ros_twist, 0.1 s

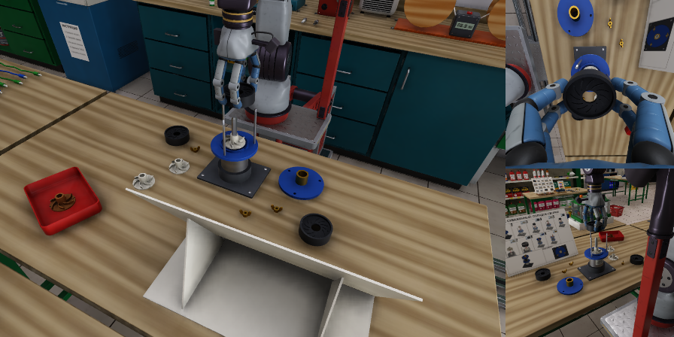R 668 70 257, 0 1 -100, 100 1 0, 61, tips 19 -39 146, 18 38 146, -18 38 146, -18 -39 146. Base. Camera 1255 375 611, -68 -30 -66, -43 90 3

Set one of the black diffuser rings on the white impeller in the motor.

twist: {linear: {x: 0.008, y: -0.016, z: -0.221}, angular: {x: 0.00, y: 0.00, z: 0.00}}
gripper: {position: 0.046}
thumb: {thumb_x: 0.000, thumb_y: 0.000, thumb_z: 0.000}
index: {index_x: 0.000, index_y: 0.000, index_z: 0.000}
middle: {middle_x: 0.000, middle_y: 0.000, middle_z: 0.000}
ring: {ring_x: 0.000, ring_y: 0.000, ring_z: 0.000}
cmd_vel: {linear: {x: 0.000, y: 0.000}, angular: {z: 0.00}}
